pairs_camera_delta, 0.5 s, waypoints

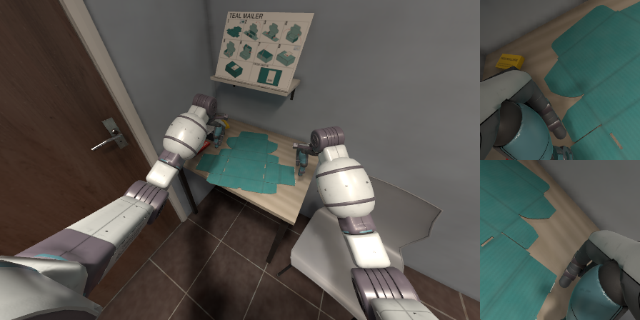R 290 37 783, -2 81 59, 13 -58 80, 34, tips 21 20 153, 22 95 154, 8 54 93. L -123 -92 894, -11 87 48, -26 44 -86, 4, tips 22 -39 153, 24 -73 155, 8 -54 93. Base. Head 18 44. Camera 1423, 0 -72 -69

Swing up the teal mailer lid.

R: position x=-36 y=-43 z=+40 rotation rx=-2.1 ry=-2.7 rz=-1.6 grip=+1 thumb thumb_x=+0 thumb_y=-1 thumb_z=+0 index index_x=+0 index_y=+1 index_z=+0 middle middle_x=+0 middle_y=+0 middle_z=+0 | L: position x=+31 y=-29 z=+55 rotation rx=-3.1 ry=-1.2 rz=+0.7 grip=-4 thumb thumb_x=+0 thumb_y=-5 thumb_z=-1 index index_x=+0 index_y=+6 index_z=-2 middle middle_x=+0 middle_y=-1 middle_z=+0 | base forward=+0 left=+0 turn_left=+0.0
